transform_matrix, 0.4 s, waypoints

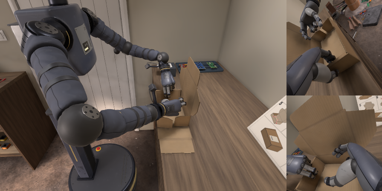R 514 -84 970, 8 90 -43, 100 -7 4, 68, tips 15 5 125, 24 88 126, 6 88 125, -10 40 66, -21 39 60. L 509 80 904, 13 -1 -99, -3 100 -2, 15, tips 15 -41 123, 23 -71 124, 6 -71 124, -10 -43 55, -22 -42 51. Base. Camera 398 -736 1439, -3 83 -55, 100 0 -5
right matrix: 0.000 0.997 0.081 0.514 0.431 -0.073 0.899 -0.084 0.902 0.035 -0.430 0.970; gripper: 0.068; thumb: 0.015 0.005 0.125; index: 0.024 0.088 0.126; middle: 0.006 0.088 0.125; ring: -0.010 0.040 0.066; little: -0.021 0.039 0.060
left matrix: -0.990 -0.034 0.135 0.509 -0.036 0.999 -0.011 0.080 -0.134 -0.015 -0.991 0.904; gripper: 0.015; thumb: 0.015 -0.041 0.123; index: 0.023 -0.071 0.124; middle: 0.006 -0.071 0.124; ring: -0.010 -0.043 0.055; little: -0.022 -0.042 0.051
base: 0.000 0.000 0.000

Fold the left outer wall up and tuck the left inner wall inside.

right matrix: 0.023 0.997 0.072 0.515 0.644 -0.070 0.762 -0.034 0.764 0.029 -0.644 0.941; index: 0.024 0.089 0.126; ring: -0.010 0.041 0.066; little: -0.021 0.039 0.059
left matrix: -0.990 -0.034 0.134 0.510 -0.034 0.999 -0.004 0.081 -0.134 -0.008 -0.991 0.901; gripper: 0.000; thumb: 0.016 -0.063 0.113; index: 0.022 -0.060 0.122; middle: 0.005 -0.062 0.121; ring: -0.011 -0.043 0.056
